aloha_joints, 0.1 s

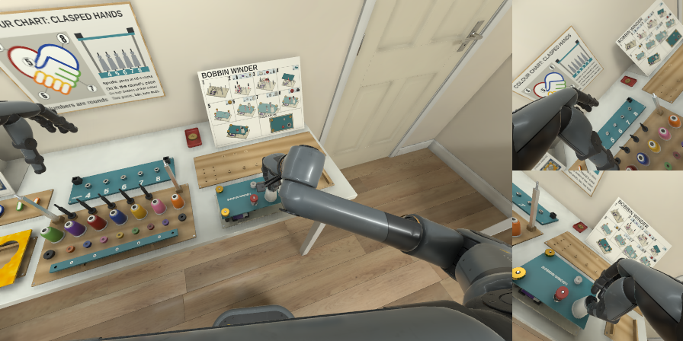R joints 22 47 -50 132 16 -80 57, 475 -82 133, 0 0 -100, 97 22 0, 16, tips 17 29 124, 25 61 125, 6 60 125, -13 42 57. L joints 3 58 22 130 59 -96 24, 480 400 324, 0 1 -100, -100 -1 0, 96, tips 17 13 122, 29 -106 123, 6 -107 125, -18 -107 121. Torso joints 703. Base. Head -5 52. Camera 125 -6 645, 61 -5 -79, -9 -100 0
[0.047, 1.005, 0.391, 2.277, 1.025, -1.669, 0.415, 1.00, 0.017, 0.013, 0.122, 0.029, -0.106, 0.123, 0.006, -0.107, 0.125, -0.018, -0.107, 0.121, 0.385, 0.818, -0.875, 2.297, 0.287, -1.399, 0.996, 0.16, 0.017, 0.029, 0.124, 0.025, 0.061, 0.125, 0.006, 0.060, 0.125, -0.013, 0.042, 0.057, 0.703, 0.000, 0.000, 0.000, -0.086, 0.906]

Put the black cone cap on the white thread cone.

[0.047, 1.005, 0.392, 2.277, 1.025, -1.670, 0.415, 1.00, 0.017, 0.013, 0.122, 0.029, -0.106, 0.123, 0.006, -0.107, 0.125, -0.018, -0.107, 0.121, 0.417, 0.832, -0.851, 2.349, 0.335, -1.458, 1.006, 0.44, 0.017, 0.014, 0.123, 0.026, 0.077, 0.125, 0.006, 0.078, 0.124, -0.014, 0.041, 0.062, 0.703, 0.000, 0.000, 0.000, -0.088, 0.905]
